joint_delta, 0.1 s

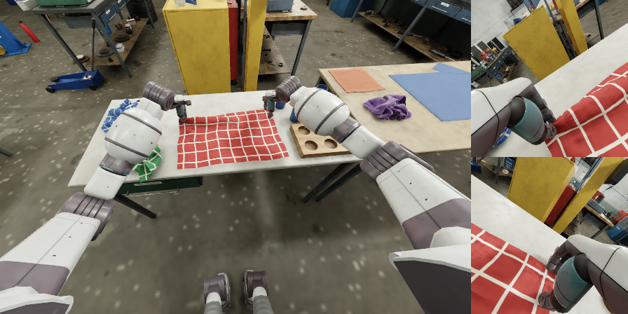R joints 69 38 -52 79 -144 59 -145, 884 -265 825, 3 0 -100, 100 1 3, 50, tips 21 23 153, 30 93 155, 5 93 154. L joints 56 28 -31 93 21 -75 31, 832 208 868, 5 1 -100, -100 -2 -5, 0, tips 20 -44 154, 28 -62 155, 5 -61 154. Torso joints 491. Base. Camera 179 -7 1444, 55 -5 -84, -9 -100 0

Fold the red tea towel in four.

R498498498495498494500501t500499500i500500500m500500500 L500500500499500500500501t505468488i500522490m501508496 B500500500
